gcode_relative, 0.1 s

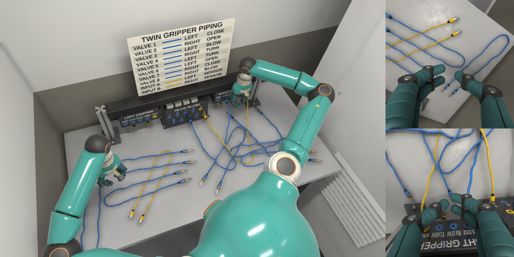R 425 -472 153, 0 0 -100, 50 87 0, 2, tips 0 -10 146, 12 9 146, -12 9 147. L 503 174 201, 0 0 -100, -1 100 0, 15, tips 0 17 146, 12 -16 146, -12 -15 147. Base. Camera 18 294 1128, 39 -43 -82, -72 -69 2

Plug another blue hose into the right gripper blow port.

T1 G91 G1 X0.8 Y-1.5 Z-3.5 A-2.4 B-3.2 C4.4 S3.1
